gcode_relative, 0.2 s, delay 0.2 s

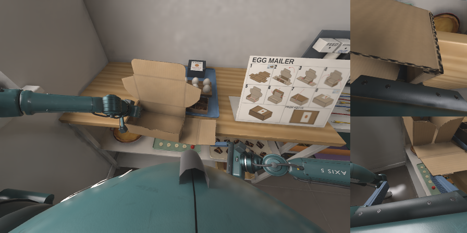R 321 -117 845, 24 78 -57, 97 -17 17, 110. L 514 245 868, 57 -7 -82, 13 99 0, 9. Base. Head 6 50. Camera 104 7 1355, 64 7 -77, 10 -99 0

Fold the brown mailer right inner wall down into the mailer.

T1 G91 G1 X1.8 Y9.7 Z22.8 A-0.9 B-0.7 C0.3 S110.0
T2 G91 G1 X0.0 Y0.0 Z0.0 A0.0 B0.0 C0.0 S0.0
